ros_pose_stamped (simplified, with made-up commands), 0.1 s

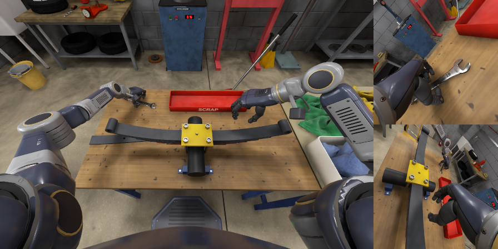R 417 -211 224, 0 0 -100, 43 90 0, 37, tips 15 20 125, 24 73 125, 6 72 126, -10 40 66, -22 39 59. L 697 279 7, 7 -3 -100, -92 38 -7, 24, tips 17 -20 106, 16 -75 107, 6 -43 74, -10 -41 66, -22 -40 59. Base. Head 0 56. Camera 105 0 644, 56 0 -83, 0 -100 0
right_pose: {position: {x: 0.4173, y: -0.2112, z: 0.2240}, orientation: {x: 0.221, y: 0.975, z: 0.001, w: 0.001}}
right_gripper: {position: 0.0372}
right_thumb: {thumb_x: 0.0151, thumb_y: 0.0204, thumb_z: 0.1246}
right_index: {index_x: 0.0238, index_y: 0.0728, index_z: 0.1252}
right_middle: {middle_x: 0.0059, middle_y: 0.0725, middle_z: 0.1255}
right_ring: {ring_x: -0.0096, ring_y: 0.0404, ring_z: 0.0662}
right_little: {little_x: -0.0215, little_y: 0.0394, little_z: 0.0592}
left_pose: {position: {x: 0.6968, y: 0.2786, z: 0.0069}, orientation: {x: -0.555, y: 0.831, z: -0.030, w: 0.020}}
left_gripper: {position: 0.0244}
left_thumb: {thumb_x: 0.0166, thumb_y: -0.0196, thumb_z: 0.1061}
left_index: {index_x: 0.0164, index_y: -0.0746, index_z: 0.1074}
left_middle: {middle_x: 0.0062, middle_y: -0.0434, middle_z: 0.0739}
left_ring: {ring_x: -0.0096, ring_y: -0.0407, ring_z: 0.0659}
left_little: {little_x: -0.0218, little_y: -0.0397, little_z: 0.0588}
base: {forward: 0.0000, left: 0.0000, turn_left: 0.000}
head: {pan: 0.002, tilt: 0.978}

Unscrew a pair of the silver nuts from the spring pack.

right_pose: {position: {x: 0.4173, y: -0.2113, z: 0.2240}, orientation: {x: 0.221, y: 0.975, z: 0.001, w: 0.001}}
right_gripper: {position: 0.0371}
right_thumb: {thumb_x: 0.0153, thumb_y: 0.0205, thumb_z: 0.1246}
right_index: {index_x: 0.0237, index_y: 0.0720, index_z: 0.1252}
right_ring: {ring_x: -0.0097, ring_y: 0.0397, ring_z: 0.0661}
right_little: {little_x: -0.0213, little_y: 0.0394, little_z: 0.0592}
left_pose: {position: {x: 0.6965, y: 0.2788, z: 0.0270}, orientation: {x: -0.555, y: 0.831, z: -0.029, w: 0.020}}
left_gripper: {position: 0.0251}
left_thumb: {thumb_x: 0.0166, thumb_y: -0.0189, thumb_z: 0.1068}
left_index: {index_x: 0.0159, index_y: -0.0754, index_z: 0.1080}
left_middle: {middle_x: 0.0062, middle_y: -0.0437, middle_z: 0.0735}
left_ring: {ring_x: -0.0096, ring_y: -0.0407, ring_z: 0.0661}
left_little: {little_x: -0.0217, little_y: -0.0397, little_z: 0.0590}
base: {forward: 0.0000, left: 0.0001, turn_left: 0.000}
